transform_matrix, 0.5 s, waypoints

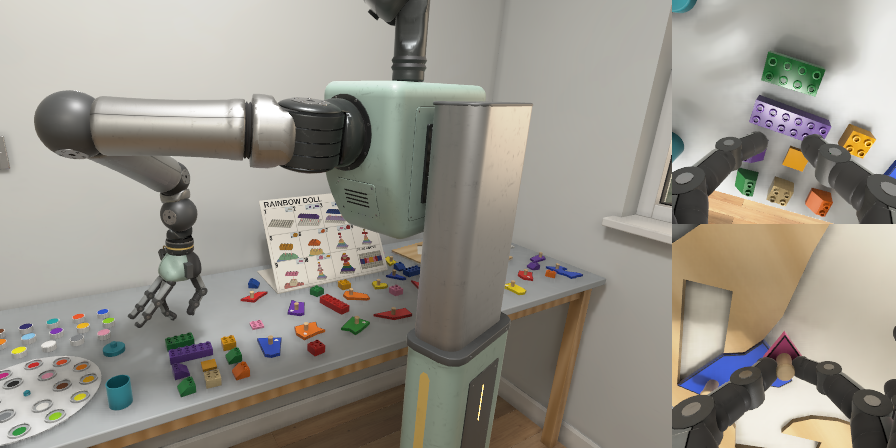R 334 -785 69, -6 4 -100, -85 52 7, 8, tips 0 -13 145, 23 82 143, 0 12 146, -23 82 143. L 413 326 111, 0 6 -100, -5 -100 -6, 24, tips 0 22 145, 23 -100 131, 0 -20 146, -23 -100 131. Base. Camera -460 695 608, 68 -67 -30, -70 -71 3
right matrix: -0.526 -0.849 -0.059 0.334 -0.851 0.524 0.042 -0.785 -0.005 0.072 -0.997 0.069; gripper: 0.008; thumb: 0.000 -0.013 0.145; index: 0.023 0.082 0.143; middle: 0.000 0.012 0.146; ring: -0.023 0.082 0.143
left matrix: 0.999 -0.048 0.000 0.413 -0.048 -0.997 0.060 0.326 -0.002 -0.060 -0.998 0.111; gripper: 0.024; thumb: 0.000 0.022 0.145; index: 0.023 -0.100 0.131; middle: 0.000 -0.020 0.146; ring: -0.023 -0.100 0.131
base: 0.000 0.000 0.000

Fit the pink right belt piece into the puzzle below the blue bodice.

right matrix: -0.528 -0.848 -0.057 0.332 -0.849 0.526 0.039 -0.785 -0.002 0.069 -0.998 0.066; gripper: 0.000; thumb: 0.000 -0.007 0.143; middle: 0.000 0.005 0.143
left matrix: 0.999 -0.049 0.002 0.411 -0.049 -0.997 0.060 0.326 -0.001 -0.060 -0.998 0.112; index: 0.023 -0.103 0.129; middle: 0.000 -0.020 0.147; ring: -0.023 -0.103 0.129
base: 0.000 0.000 0.001
